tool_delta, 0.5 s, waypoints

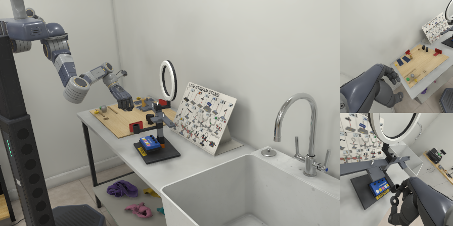R -266 610 1661, 0 100 0, 74 0 -68, 15, tips 16 21 107, 19 59 108, 6 45 64, -10 43 57, -21 41 52. L -756 335 2233, 6 98 -17, -94 0 -35, 27, tips 14 -26 124, 24 -68 125, 6 -68 126, -10 -40 66, -21 -39 59. Base. Camera 828, -3 36 93, 100 8 0

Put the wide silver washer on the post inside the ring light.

R556603454499500495485t500502499i500496498m500500500r500500500l500499501 L500500500500500500499t500500500r500500499l500500500 B500500500
